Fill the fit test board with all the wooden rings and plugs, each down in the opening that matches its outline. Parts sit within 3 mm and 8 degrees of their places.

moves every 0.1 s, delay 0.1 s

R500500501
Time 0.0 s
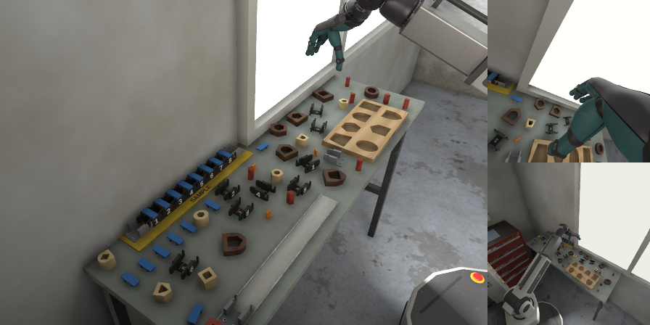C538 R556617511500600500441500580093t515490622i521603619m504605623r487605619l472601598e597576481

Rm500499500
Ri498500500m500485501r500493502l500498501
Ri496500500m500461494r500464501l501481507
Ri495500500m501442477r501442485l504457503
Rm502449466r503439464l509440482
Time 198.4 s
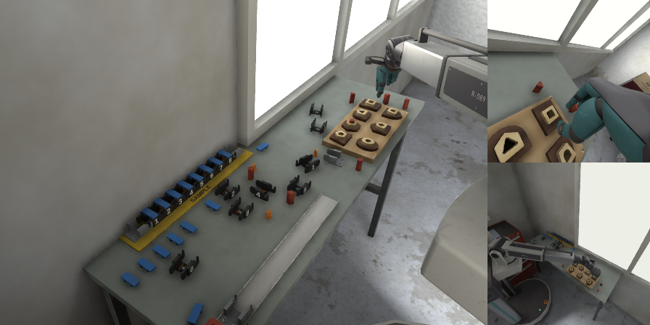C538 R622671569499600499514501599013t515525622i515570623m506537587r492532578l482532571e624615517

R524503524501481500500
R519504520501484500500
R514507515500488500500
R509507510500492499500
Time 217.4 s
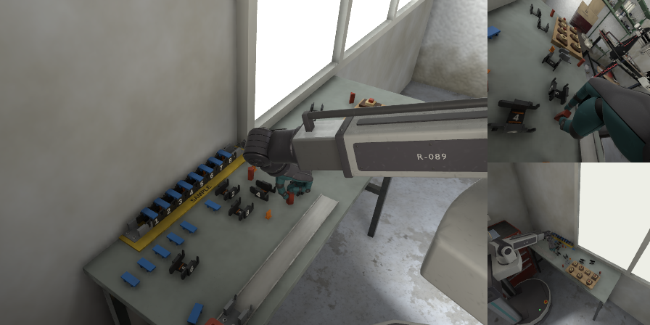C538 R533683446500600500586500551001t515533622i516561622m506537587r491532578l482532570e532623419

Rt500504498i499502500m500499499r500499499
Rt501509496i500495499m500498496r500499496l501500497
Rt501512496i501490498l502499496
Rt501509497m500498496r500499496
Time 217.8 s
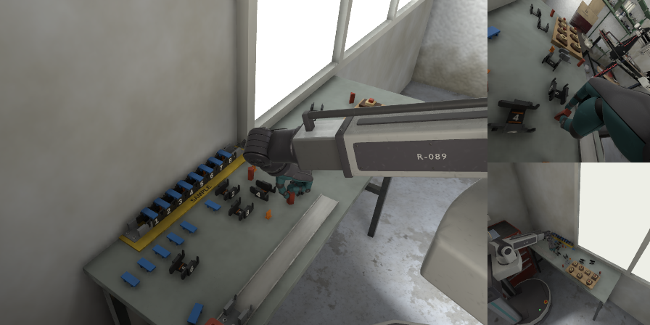C538 R533683446500600500586500551000t515536621i516563622m506536586r491531577l482532569e532623419

Rm500498496r500499496l502499496
Ri501491498m501498496r500499496l501499496
R500499501m501499496r500499496l501499496
R500492501m500499496r500499496l501499496
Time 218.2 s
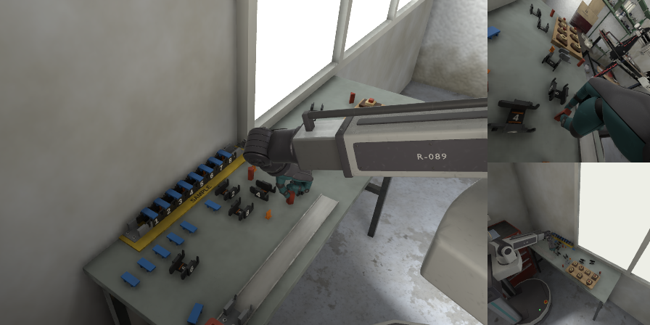C538 R533683446500600500586500551000t515538621i516562622m506533580r492530573l484530564e532623419

R501483502m500499496r500499496
R505475505m500499496r500499496l500500498
R510471511499501500500m500499496r500499496
R522471523499502500500
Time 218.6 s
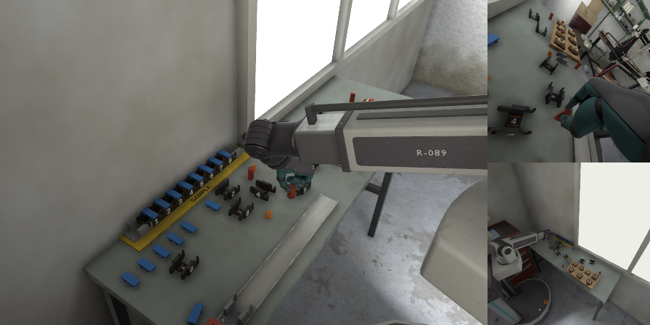C538 R534676447500600500586500551000t515538621i516562622m507532576r492529569l484530559e533618419

R533474535499502500500m500500497r500500496l500501499
R542482543499503500500
R546490547499504500500
R547496549499504500500m500501498r500500497l501501500
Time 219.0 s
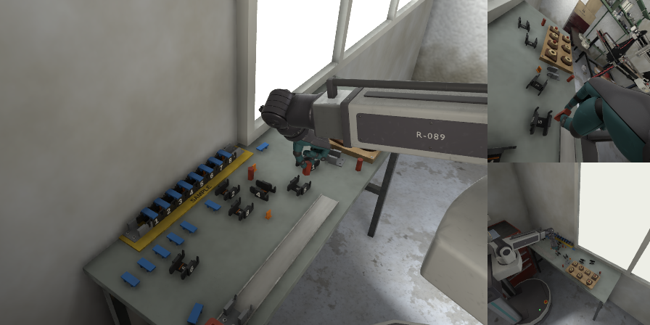C538 R546665460500600497588501548000t515538621i516562622m507532572r492528566l483530557e544608431

R548497550499503499500
R548498550499503499500
R548499550499504499500
R549500551500504500500
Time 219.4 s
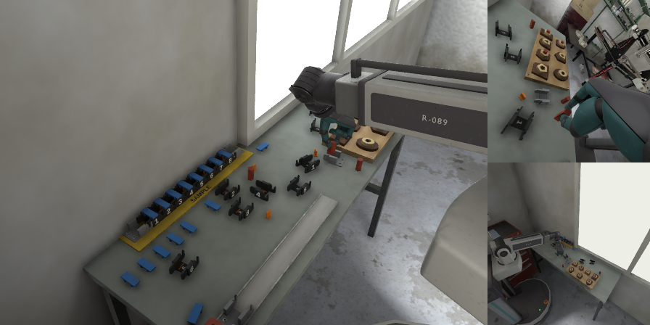C538 R566664480499600495590503543000t515538621i516562622m507533570r492528564l483531557e559606449

R549501550500503500500
R548503550499503499500
R548504550499503499500
R547505550499504499500
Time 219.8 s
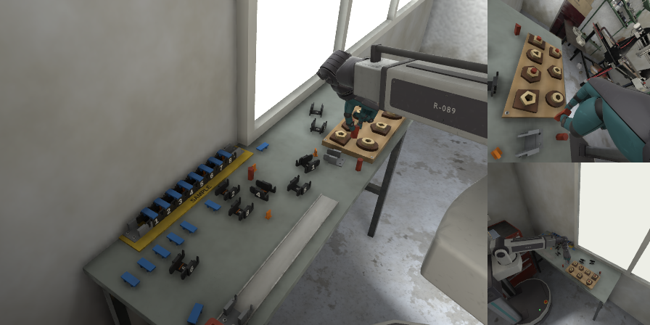C538 R587664501499600493592504539000t515538621i516562622m507533570r492528564l483531557e575607469

R546505548500504500500
R540506542500503500500
R534506536500502499500
R526507529500502499500
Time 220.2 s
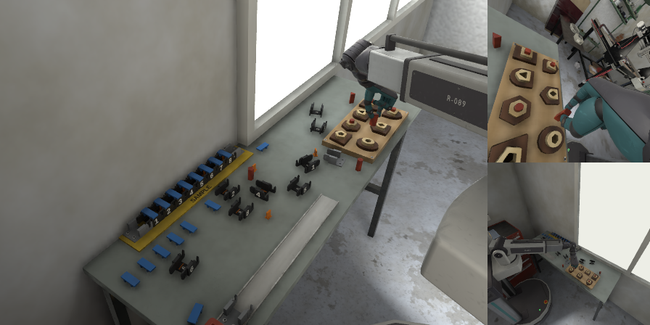C538 R606666520498600491594505534000t515538621i516562622m507533570r492528564l483531557e590608489

R520508522
R514509515
R508510510
R504507505500501500500
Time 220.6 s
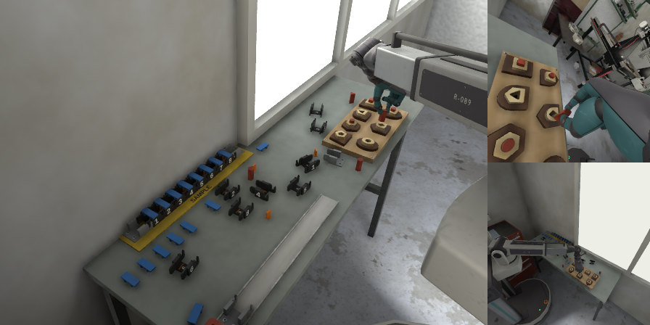C538 R615669530498600490595505532000t515538621i516562622m507533570r492528564l483531557e597611499

hold
hold
hold
hold
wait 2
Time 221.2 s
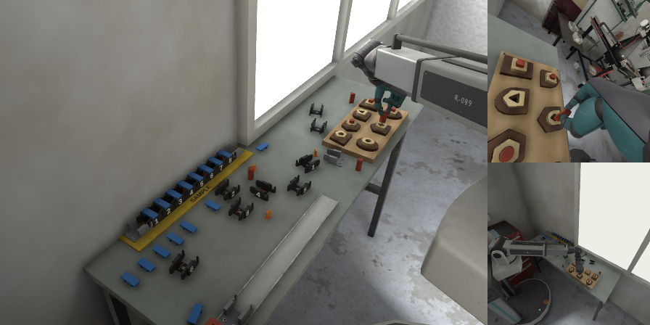C538 R616671531498600490595505531000t515538621i516562622m507533570r492528564l483531557e598613500

R499500500
hold
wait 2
R500505501499500498500
R499509502499501497500
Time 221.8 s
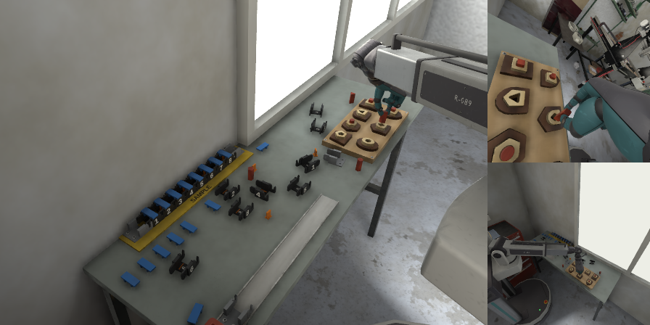C538 R616671531498600490595505531000t515538621i516562622m507533570r492528564l483531557e597613500

R499508502
R500504502
R501502502
R501501502
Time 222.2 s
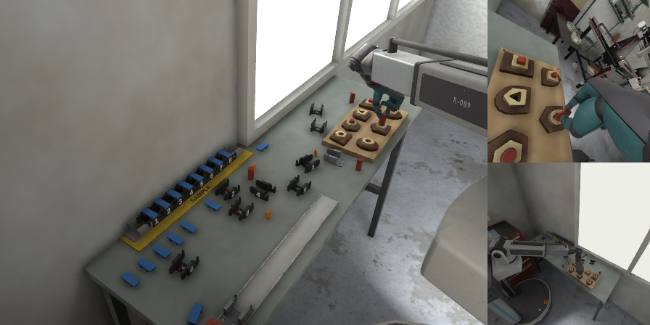C538 R616674531500599490595503530000t515538621i516562622m507533570r492528564l483531557e596616501

R499501500504500497500
R498502498507500495500
R497505496508500494500
R496508497507500495500
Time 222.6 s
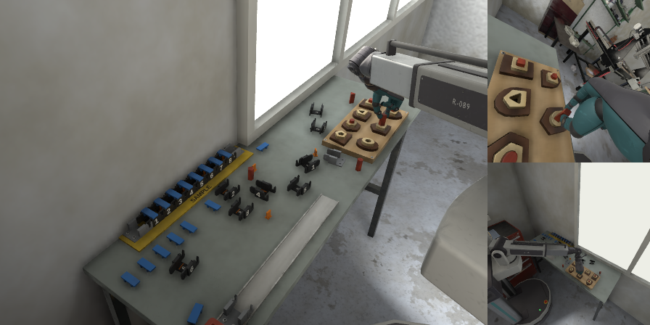C538 R616674531504600495595498530000t515538621i516562622m507533570r492528564l483531557e595617499

R498510498
R500512500
R500509500
hold
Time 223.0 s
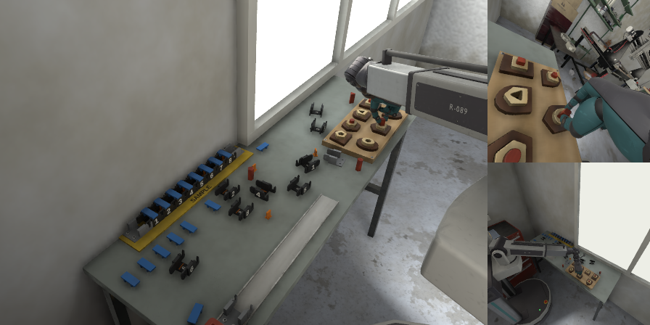C538 R615678530508600501595492530000t515538621i516562622m507533570r492528564l483531557e592623495

hold
hold
Rt500504499i500495499r500500499
R500499501t500499500i500499500r500500501l500500501
Ri500501500r499500500l499500500
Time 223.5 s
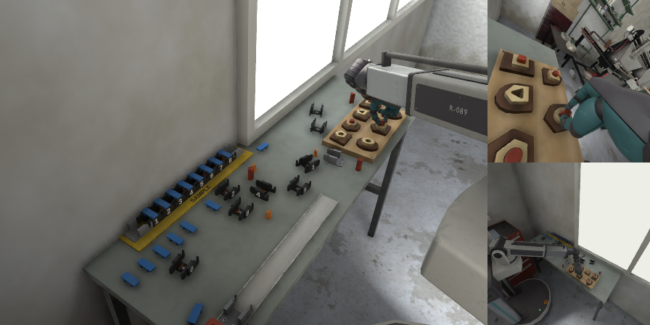C538 R615679530508600501595492530000t515537621i516562622m507533570r492528564l483531557e592623495

Rr500500499l500500499
Rt500499500i500501500r500500499l501500500
Ri500501500l501500500
Rt500498500i500502500
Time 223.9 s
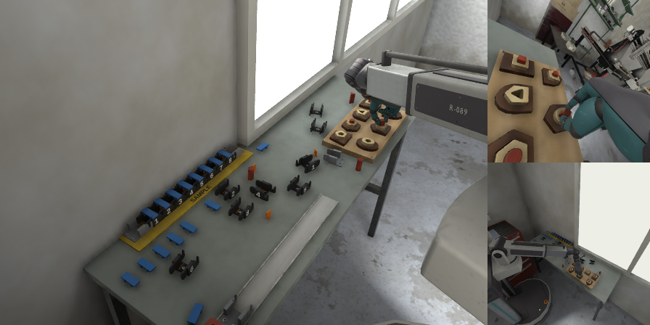C538 R615679531508600501595492530000t515536621i516564622m507533570r492528564l483531556e592623495

Rt500499500
Rt500496500i500502500m500500503r500500503l500500505
Rt500494501i500502500m500501510r499501506
Rm500501507l500501509
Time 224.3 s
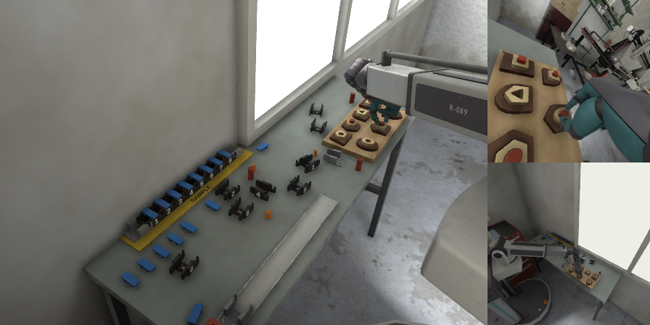C538 R615679531508600501595492530000t515534621i516565623m507533571r492528565l483531557e592623495

R499496499t500496501i499502500m499502509r499502509l500500505
R497486497500501500500t500496500i499504500m499502505l500500506
R493481490500504501500t500496500m500502505r500502505l500500505
R486483478500509501500i500502500m500501503r500501503l500502506
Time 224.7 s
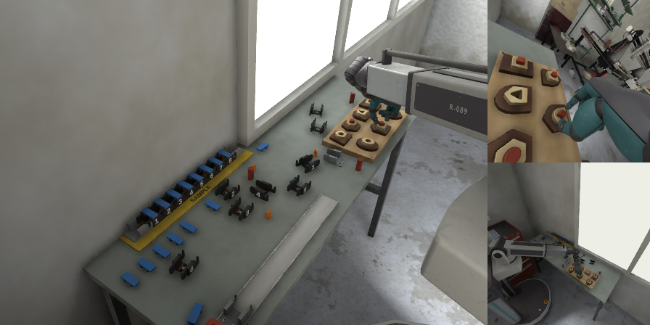C538 R615676530508600501595492529008t515528622i515568623m506535582r491530575l482531565e592621495

R479487465500514501500m500501503l500501502
R474493455500518502500l500501502
R470497449499520503500m500500502
R469500447499521503500
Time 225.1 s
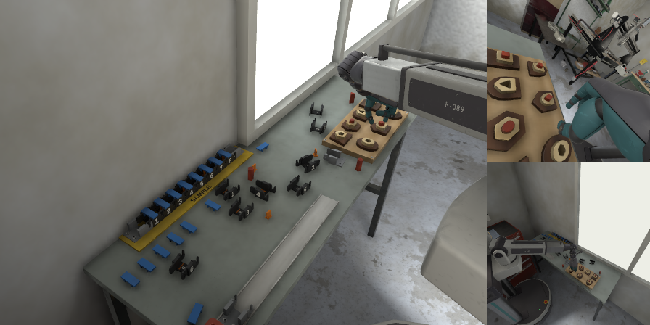C538 R607670516506600500599494511013t515525622i515570623m506536585r491531578l482532569e585615487

R470502450499521503500m500500501
R473503454499519503500
R477504461499516502500
R481504468500513502500
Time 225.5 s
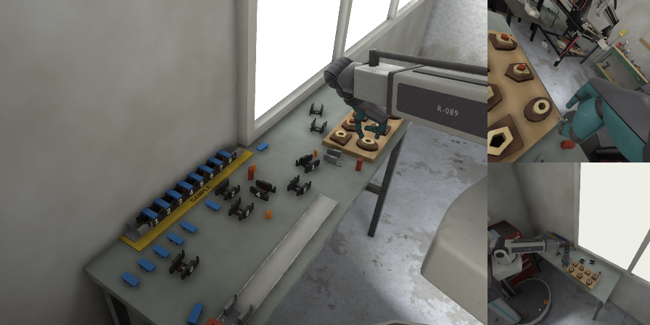C538 R594670495502600500598498482013t515525622i515570623m506536587r491531578l482532570e576614475

R485506475500510502500
R490509483499507501500
R494509490499505501500
R497505496
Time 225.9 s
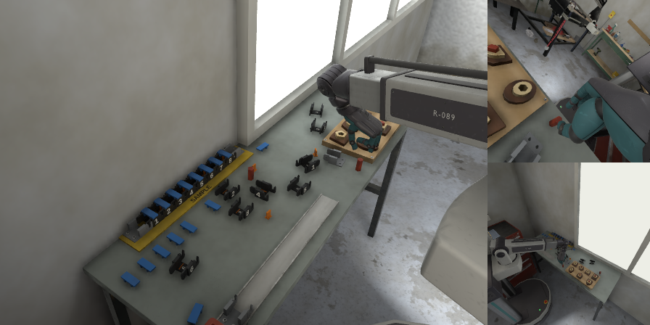C538 R588673484501600500595500468013t515525622i515570623m506536587r491531578l482532570e572615468

hold
hold
hold
R501509502t500503500
R501518503499499500500t500507500i500496500
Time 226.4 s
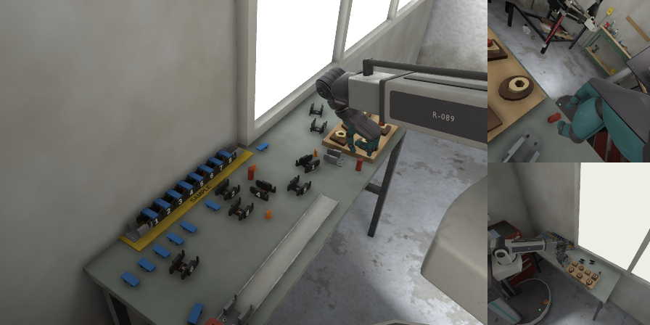C538 R587674482500600500594500465013t515525622i515570623m506536587r491531578l482532570e572616468

R501521503t500510500i500493500
R500519502t500510500i501490499
R500511501t500504500i501491499
Ri500499500
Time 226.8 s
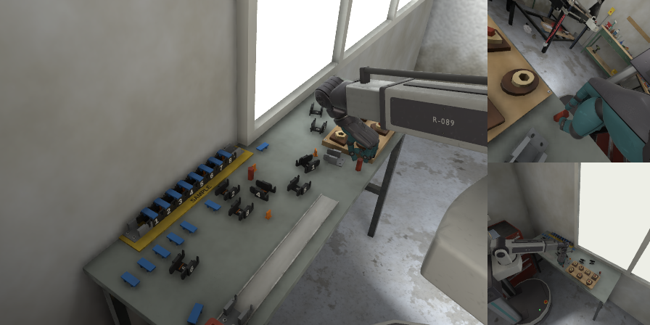C538 R587682483500600499594500466001t515534622i516564622m506536587r491531578l482532570e572623469

Rt501503498i501497499m500500499r500500499
R500501500t502510496i501494499m500499496r500499496l501500498
Rt502512495i502489497m500498496l501499496
Rm500498496r500499496
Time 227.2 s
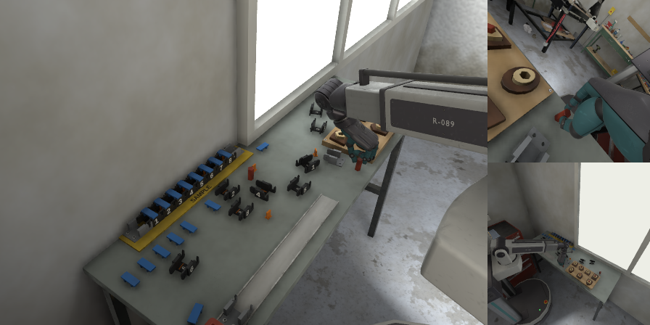C538 R587683483500600499594500466000t515535622i516562622m506536585r491531578l482532569e572624469

R500500501i502488497m500498496r500499496l501499496
Ri501489497m500498496r500499496l501500496
Rt501510497m500499496r500499496l501500496
Rm500499496r500499496l501500496
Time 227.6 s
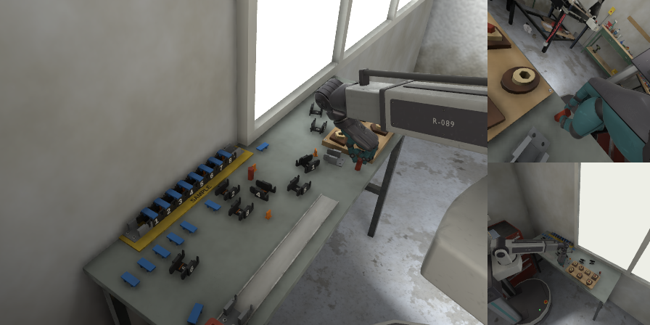C538 R587683483500600499594500466000t515536621i516562622m506533580r492530573l483531564e572624469

R500499501m500499496r500499496l501500496
R500492501t501511496m500499496r500499496
R500485501m501499496r500499496l500500497
R502477504501502500500m501500496r500500496
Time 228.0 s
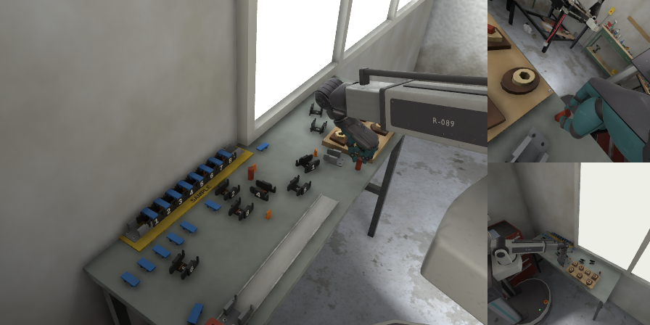C538 R587682483500600499594500466000t515535622i516561622m506532575r492529568l484531559e572623469

R505473509501504501500
R511472520502509502500
R516475531503513503500m500500498r500500497
R519485536505515503500
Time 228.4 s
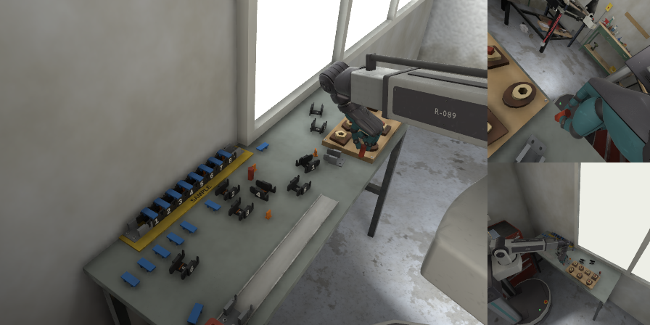C538 R590671487498600501592502460000t515535621i516561622m507532572r492528566l483531557e575613473

R518497534505515503500
R515504529504512502500
R512506523503510501500
R508508516503507501500
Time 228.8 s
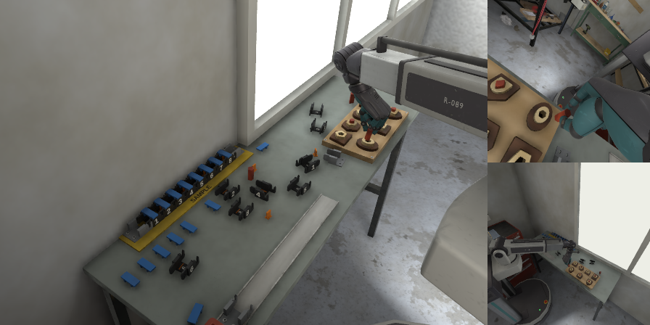C538 R597668501494600508581509442000t515535621i516561622m507532570r492528564l483531556e584610488

R505509510502504501500
R502506505
hold
R500501500
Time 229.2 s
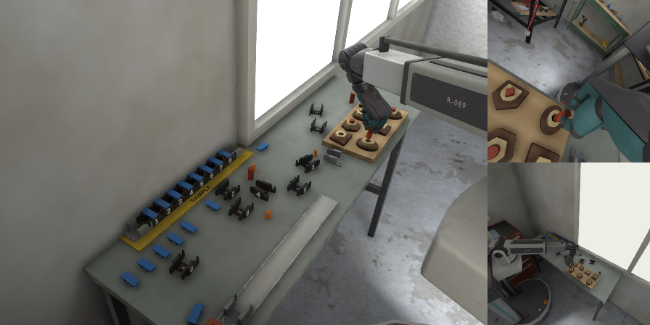C538 R599671506494599511576512437000t515535621i516561622m507532570r492528564l483531556e587612493

hold
hold
hold
R500504501500499500500
R500508502501498500500
